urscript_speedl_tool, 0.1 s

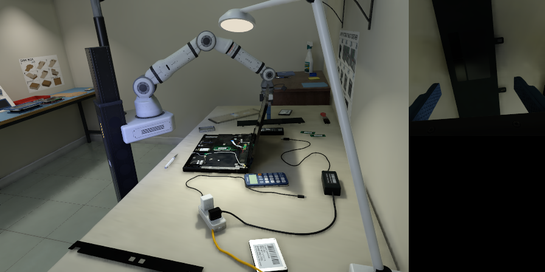R 321 452 1477, 0 100 0, -15 0 -99, 106. Base. Camera 505, -3 35 94, 100 9 0

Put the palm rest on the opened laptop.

speedl(in_tool([0.030, -0.015, 0.094, 0.02, 0.03, -0.09]), a=5)
rq_move(18)
set_base([0.000, 0.000, 0.00])
